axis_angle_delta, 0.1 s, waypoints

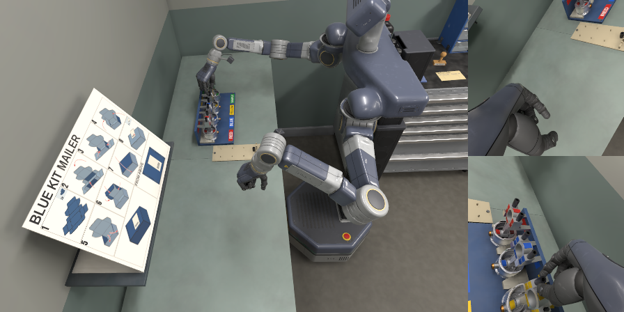R 648 -255 157, 3 2 -100, 70 71 3, 1, tips 13 35 125, 18 58 126, 7 44 74, -10 41 66, -22 40 60. L 419 372 241, -24 11 -96, -88 40 26, 12, tips 15 -27 124, 15 -65 125, 7 -43 74, -10 -40 66, -22 -39 60. Base. Camera 408 928 1074, 9 -64 -77, -100 -3 -9

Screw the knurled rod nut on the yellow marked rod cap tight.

right position: -0.1 0.0 0.1; rotation: -0.56 0.80 0.21 0.7; gripper: 0.1; thumb: 0.4 0.0 0.0; index: -0.2 0.1 0.0; middle: 0.0 0.0 -0.1; ring: 0.0 0.0 -0.1; little: 0.0 0.0 -0.1
left position: 0.0 0.1 0.0; rotation: 0.39 -0.19 -0.90 0.5; gripper: 1.3; thumb: 0.0 0.0 0.0; index: -0.1 0.0 0.0; middle: 0.0 0.0 0.0; ring: 0.0 0.0 0.0; little: 0.0 0.0 0.0
base: 0.0 0.0 0.0
